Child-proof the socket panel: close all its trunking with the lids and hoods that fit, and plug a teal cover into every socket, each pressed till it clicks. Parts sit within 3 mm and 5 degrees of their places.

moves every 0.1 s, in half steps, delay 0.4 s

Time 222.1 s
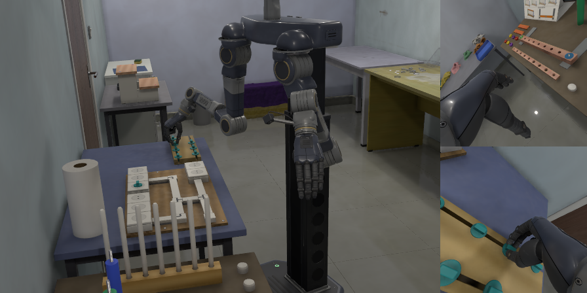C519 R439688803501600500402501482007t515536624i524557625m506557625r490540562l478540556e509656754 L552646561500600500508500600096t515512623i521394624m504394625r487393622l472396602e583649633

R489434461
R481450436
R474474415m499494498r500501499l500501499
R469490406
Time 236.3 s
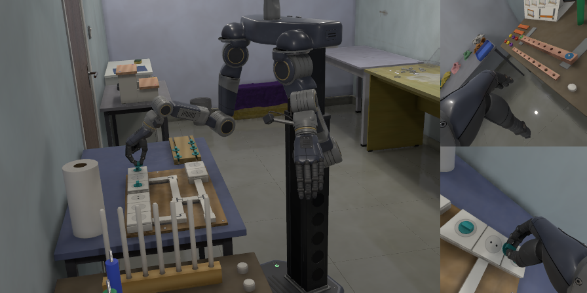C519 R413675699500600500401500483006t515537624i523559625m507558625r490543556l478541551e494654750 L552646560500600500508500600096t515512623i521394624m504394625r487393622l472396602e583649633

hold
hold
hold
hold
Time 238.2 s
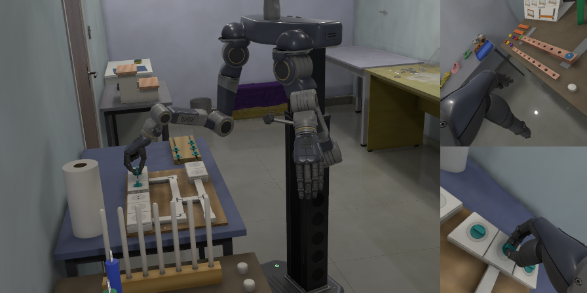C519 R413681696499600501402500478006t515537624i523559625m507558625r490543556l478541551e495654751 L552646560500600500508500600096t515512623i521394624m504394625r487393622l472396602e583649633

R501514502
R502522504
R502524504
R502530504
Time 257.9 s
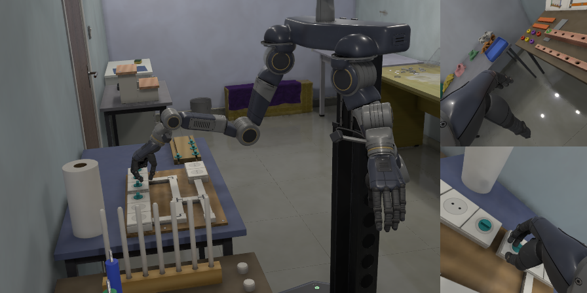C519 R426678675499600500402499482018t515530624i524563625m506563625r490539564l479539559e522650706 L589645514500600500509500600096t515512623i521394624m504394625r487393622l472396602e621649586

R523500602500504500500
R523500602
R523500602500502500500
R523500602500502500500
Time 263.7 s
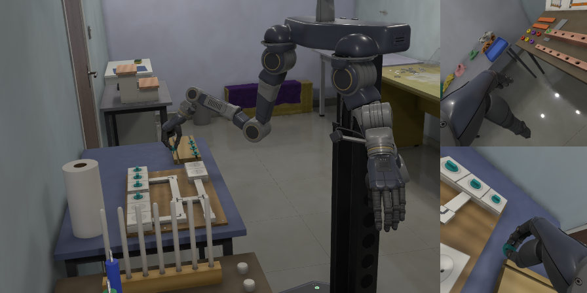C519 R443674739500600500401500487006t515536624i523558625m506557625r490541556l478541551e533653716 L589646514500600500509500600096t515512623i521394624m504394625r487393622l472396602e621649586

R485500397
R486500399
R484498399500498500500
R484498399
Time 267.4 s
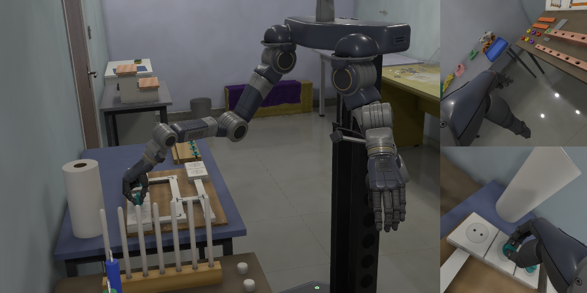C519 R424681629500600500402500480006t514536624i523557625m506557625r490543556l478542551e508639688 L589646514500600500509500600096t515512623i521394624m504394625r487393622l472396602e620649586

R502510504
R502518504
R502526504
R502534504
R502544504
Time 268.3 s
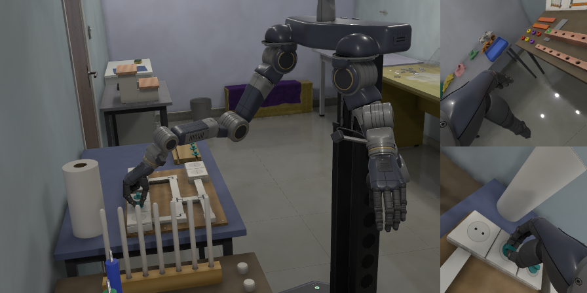C519 R424684629499600499402499480006t514535624i523557625m506556625r490543556l478542551e508639687 L590645514500600500509500600096t515512623i521394624m504394625r487393622l472396602e620649586

R503552505
R503534505
R503516505
R502502504
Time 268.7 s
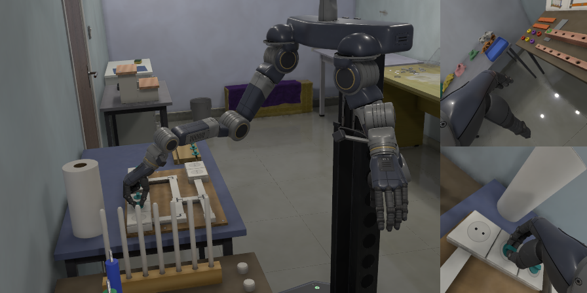C519 R424684629499600499402499480006t514535624i523557625m506556625r490543556l478542551e508639687 L590645514500600499509501600096t515512623i521394624m504394625r487393622l472396602e620649586

R504492503
R504490503
hold
hold
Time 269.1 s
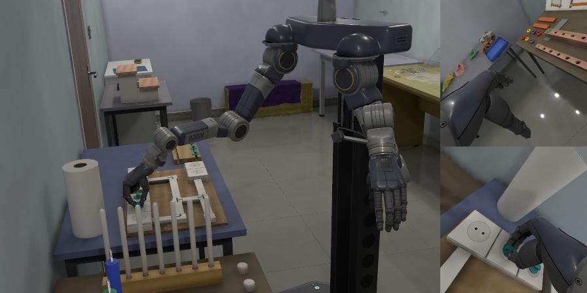C519 R424684629501600500402501480006t514535624i523557625m506556625r490543556l478542551e508639687 L589646514500600500509500600096t515512623i521394624m504394625r487393622l472396602e620649586

hold
R501496502t501512496i500494498m500493497
R501498502t500504499i500498499m500498499
Rt500499500i500501500m500501500
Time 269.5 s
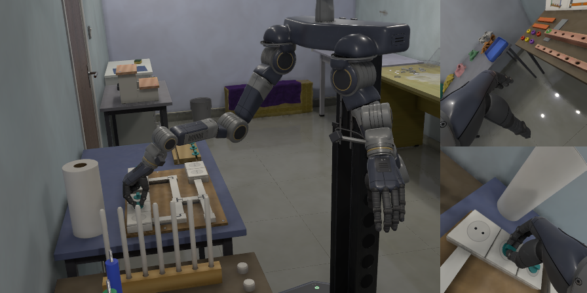C519 R424684629501600500402501480006t515536624i523557625m506557625r490543556l478542551e508640688 L589645513500600500509500600096t515512623i521394624m504394625r487393622l472396602e621649586

R503496501t500498500i499502500m500502500
R503496501t500497500i499503500m500503500
R502492504t500497500i500504500m500504500
R503478505i500503500m500504500r500500501l500500501
R503466516i501502500r500498504l500498504
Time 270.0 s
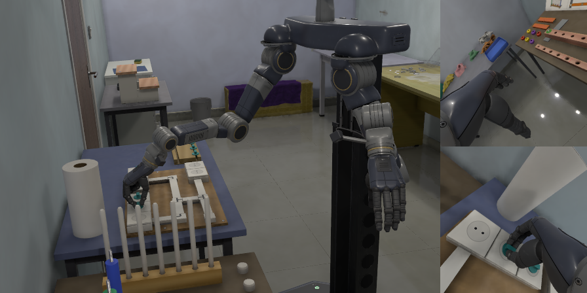C519 R424684629500600500402500480009t515534624i523559625m506558626r490543556l478542551e508640688 L589645514500600500509500600096t515512623i521394624m504394625r487393622l472396602e621649586

R510476550t500499500r500499504l500499503
R516492587r500498507l501498505
R519500606l501500503e540536558
R520500610r500500504l500500503
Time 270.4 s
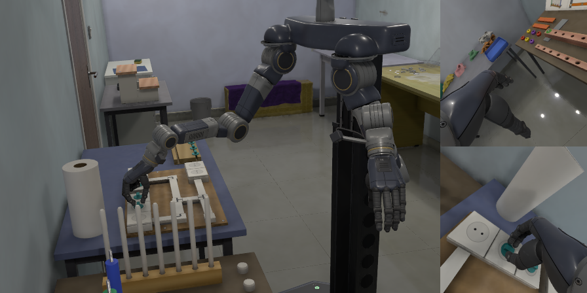C519 R424680630500600500402500480016t515531624i523563625m506563626r490543556l478542551e508640688 L589646513500600500509500600096t515512623i521394624m504394625r487393622l472396602e621649586

R522500609r500500502l500500502
R521500607r500500502
R519500608500502500500
R519500608l500500501
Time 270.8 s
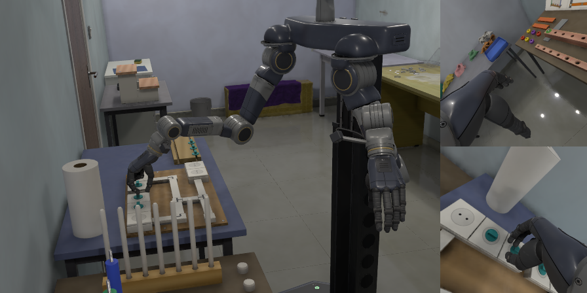C519 R428678648500600500402500480017t515531624i523563625m506563626r490540563l479540556e517647700 L589646514500600500509500600096t515512623i521394624m504394625r487393622l472396602e621649586

R520500610
R519500608
R519500608
R521500607l501499501
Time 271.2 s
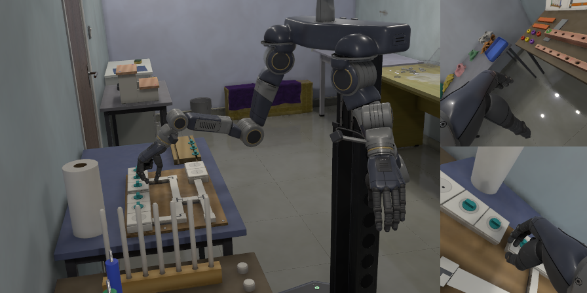C519 R432678669500600500402500481018t515531624i523563625m506563626r490541565l478540558e525651705 L589646514500600500509500600096t515512623i521394624m504394625r487393622l472396602e621649586

R521500607
R519500608
R519500608502502499500
R521500607
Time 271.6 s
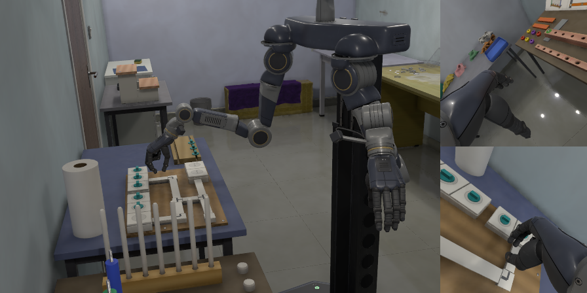C519 R437678695500600499402500481018t515531624i523563625m506563626r490541566l478540559e535654709 L589645514500600500509500600096t515512623i521394624m504394625r487393622l472396602e621649586

R521498607
R519498608
R519500608
R521500607e486490535
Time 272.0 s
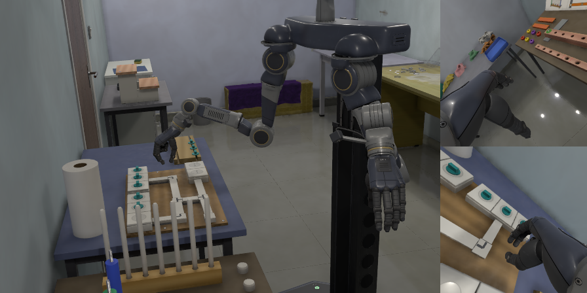C519 R441678719500600500402500482018t515531624i523563625m506563626r490541566l479539560e537654711 L589645514500600500509500600096t515512623i521394624m504394625r487393622l472396602e621649586

R521498607500502500500
R521498607
R521500607
R521500607
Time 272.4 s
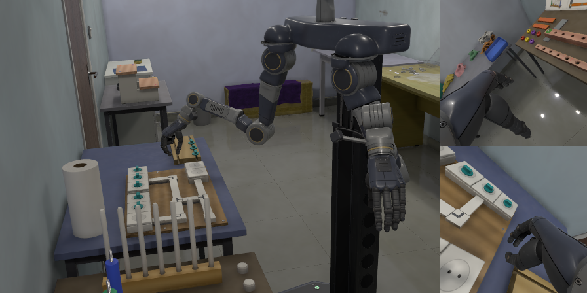C519 R446678742500600500402500482018t515531624i523563625m506563626r490541566l479539560e534653717 L589645514500600500509500600096t515512623i521394624m504394625r487393622l472396602e621649586

R521498607
R519498608
R519498608
R521498607
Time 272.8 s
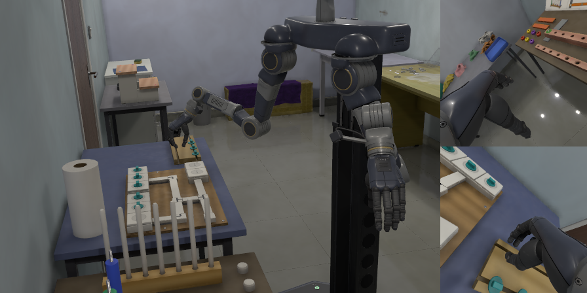C519 R451678766500600500402500483018t515531624i523563625m506563626r490541566l479539560e530649727 L589645514500600500509500600096t515512623i521394624m504394625r487393622l472396602e621649586

R521500601
R518502591500502500500
R514508562
R509514533
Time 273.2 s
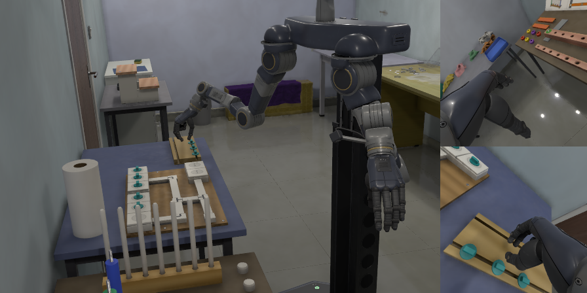C519 R455678789500600500402500482018t515531624i523563625m506563626r490541566l479539560e525640740 L589645514500600500509500600096t515512623i521394624m504394625r487393622l472396602e621649586

R505512511
hold
hold
hold
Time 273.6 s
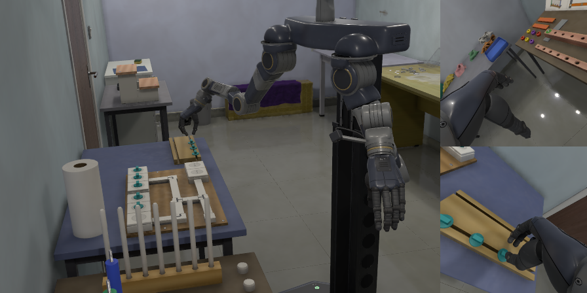C519 R458680806500600499401500483018t515531624i523563625m506563626r490541566l479539560e523631750 L589645514500600500509500600096t515512623i521394624m504394625r487393622l472396602e621649586

hold
hold
R503500496
hold
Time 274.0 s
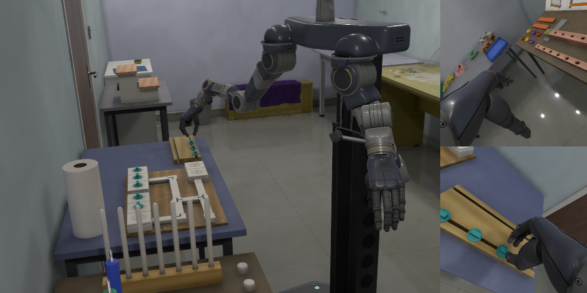C519 R458681807500600500401500483018t515531624i523563625m506563626r490541566l479539560e523631750 L589645514500600500509500600096t515512623i521394624m504394625r487393622l472396602e621649586

hold
hold
R503510501501498502500
R503522501
R502528499
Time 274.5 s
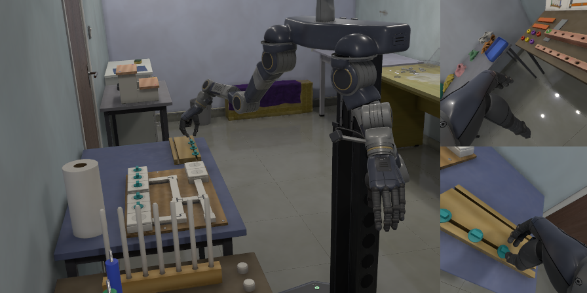C519 R459681807500600500401500483018t515531624i523563625m506563626r490541566l479539560e523632750 L589645514500600500509500600096t515512623i521394624m504394625r487393622l472396602e621649586

R502526499
R502518499
R503510501
hold
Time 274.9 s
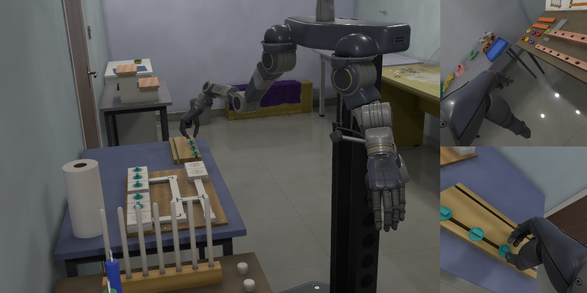C519 R459684807500600500402500482018t515531624i523563625m506563626r490541566l479539560e523632750 L589645514500600500509500600096t515512623i521394624m504394625r487393622l472396602e621649586

hold
R502500499
R502500499500498500500
hold
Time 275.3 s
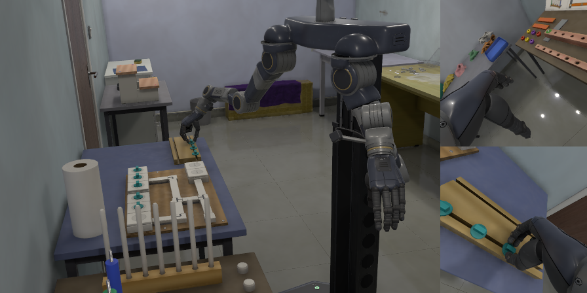C519 R459688807500600500402500482017t515531624i523563625m506563626r490541566l479539560e523632750 L589645514500600500509500600096t515512623i521394624m504394625r487393622l472396602e621649586

Rm501501499
Rt500504500i500496500m501496500
Rm500495500
Rt500504500i500495500
Rm500495500
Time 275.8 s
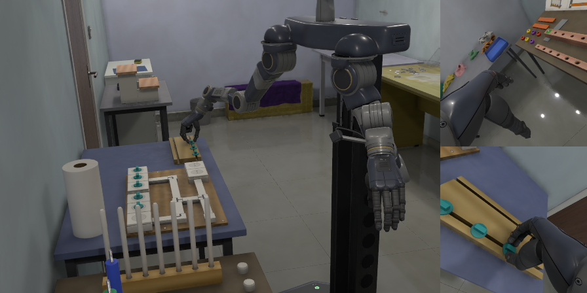C519 R459688807500600500402500482017t515531624i523563625m506563625r490541566l479539560e523631750 L589645514500600500509500600096t515512623i521394624m504394625r487393622l472396602e621649586

Rt500499500i500501500m500495500
Rt500501500i500499500m500499500
Rt501508498i499496499m500498499r500500499l500500499
Rt502515495i499492498m500496497r500500497l500500497
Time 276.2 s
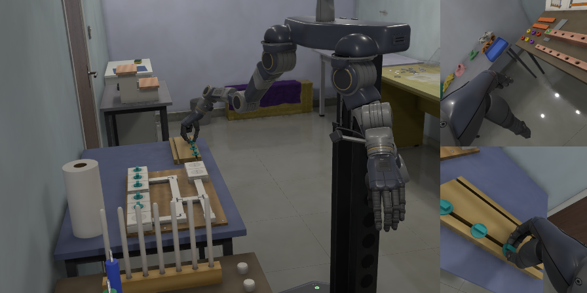C519 R459688807500600500402500482010t515534624i524559626m506558626r490541566l479539560e523631750 L589645514500600500509500600096t515512623i521394624m504394625r487393622l472396602e621649586

Rt502518494i499492497m499493496l501500497
Rr500500497
Ri498492497m499492496r500500497l501501497
hold
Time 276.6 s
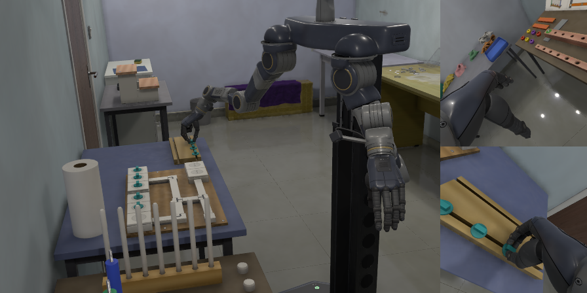C519 R459688807500600500402500482007t515535624i523558625m507557625r490540565l479539559e523631750 L589645514500600500509500600096t515512623i521394624m504394625r487393622l472396602e621649586

Rr500500497l500500498
R500496500i499492497r500500497l500500498
R500480500
R501460497
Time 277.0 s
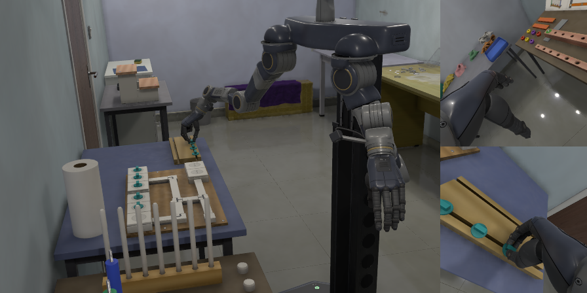C519 R459688807500600500402500482006t515536624i523557625m506557625r490540561l479540555e523631750 L589645514500600500509500600096t515512623i521394624m504394625r487393622l472396602e621649586

R505442478r499501498l500501498
R507434455
R510450427
R511474406500500500500t501516494r500501499l500501499
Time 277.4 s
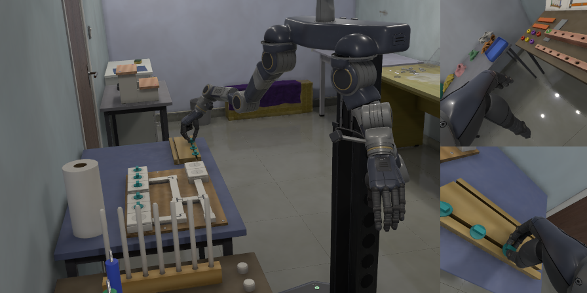C519 R458684807500600500402500482006t515536624i524557625m506557625r491540558l479540553e523632750 L589645514500600499509500600096t515512623i521394624m504394625r487393622l472396602e621649586

R514490397
R514496397e538548434
R513500399r500502499e539540438
R513500399
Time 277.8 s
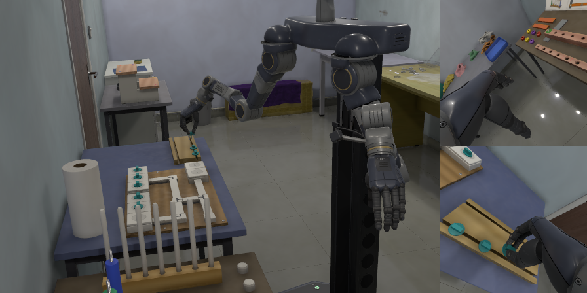C519 R460674792500600501402500482006t515536624i524557625m506557625r490541557l478541551e527642739 L589645514500600499509501600096t515512623i521394624m504394625r487393622l472396602e621649586

R514500397498502501500
R514500397
R513500399
R513500399
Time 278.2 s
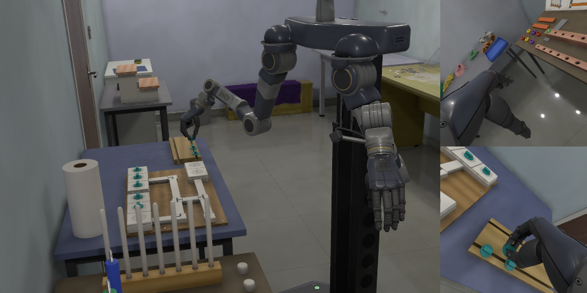C519 R462674772500600501402500482006t515536624i524557625m506557625r490543556l478541551e533649728 L589645514500600500509500600096t515512623i521394624m504394625r487393622l472396602e621649586

R513500399
R511500400
R511504406
R510510418
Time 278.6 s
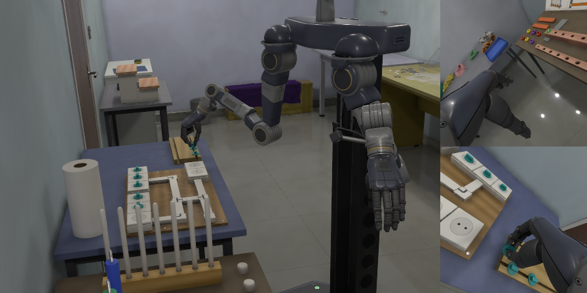C519 R464674746499600501401499483006t515536624i524557625m506557625r490543555l478541551e544655712 L589645514500600500509500600096t515512623i521394624m504394625r487393622l472396602e621649586

R507520448
R504526480
R503518496
hold
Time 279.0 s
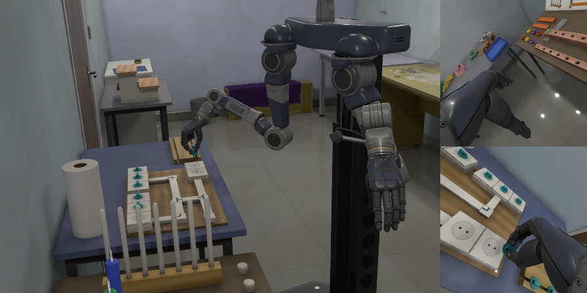C519 R466675728499600501402499483006t515536624i524557625m506557625r490543555l478541551e552656705 L589646514500600500509500600096t515512623i521394624m504394625r487393622l472396602e621649586

hold
hold
hold
hold
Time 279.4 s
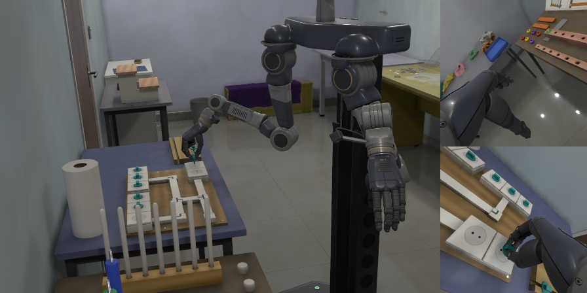C519 R467679723499600500402499483006t515536624i524557625m506557625r490543555l478541551e557656701 L589645514500600500509500600096t515512623i521394624m504394625r487393622l472396602e621649586

R500500504
hold
R502498504
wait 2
R502506499499498498500
